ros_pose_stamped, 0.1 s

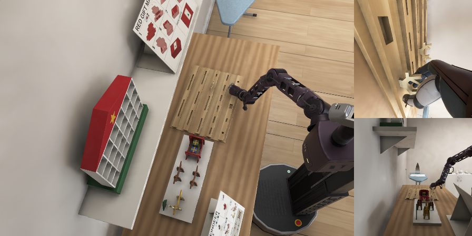R 341 -579 42, -24 -66 -71, 94 -34 0, 23, tips 12 22 104, 18 57 105, 3 57 105, -10 58 103, -23 59 92. Base. Camera 603 420 1794, 6 -42 -90, -100 2 -8
pose: {position: {x: 0.3414, y: -0.5785, z: 0.0416}, orientation: {x: 0.756, y: 0.530, z: -0.313, w: 0.220}}
gripper: {position: 0.0227}
thumb: {thumb_x: 0.0124, thumb_y: 0.0215, thumb_z: 0.1044}
index: {index_x: 0.0176, index_y: 0.0566, index_z: 0.1054}
middle: {middle_x: 0.0035, middle_y: 0.0571, middle_z: 0.1049}
ring: {ring_x: -0.0105, ring_y: 0.0581, ring_z: 0.1026}
little: {little_x: -0.0233, little_y: 0.0592, little_z: 0.0915}
base: {forward: 0.0000, left: 0.0000, turn_left: 0.000}

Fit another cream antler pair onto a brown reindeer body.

gripper: {position: 0.0104}
thumb: {thumb_x: 0.0134, thumb_y: 0.0325, thumb_z: 0.1044}
index: {index_x: 0.0176, index_y: 0.0486, index_z: 0.1054}
middle: {middle_x: 0.0035, middle_y: 0.0491, middle_z: 0.1059}
ring: {ring_x: -0.0104, ring_y: 0.0585, ring_z: 0.1026}
little: {little_x: -0.0232, little_y: 0.0598, little_z: 0.0918}
base: {forward: -0.0002, left: 0.0000, turn_left: 0.000}
